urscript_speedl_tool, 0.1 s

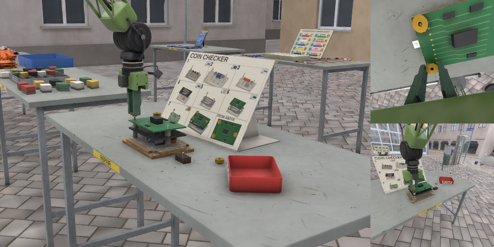R -159 302 1337, 0 100 0, 54 0 -84, 24. Base. Camera 1245, 0 24 97, 100 0 0

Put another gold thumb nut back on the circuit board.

speedl(in_tool([0.001, 0.003, 0.025, 0.00, 0.00, 0.00]), a=5)
rq_move(224)
set_base([0.000, 0.000, 0.00])
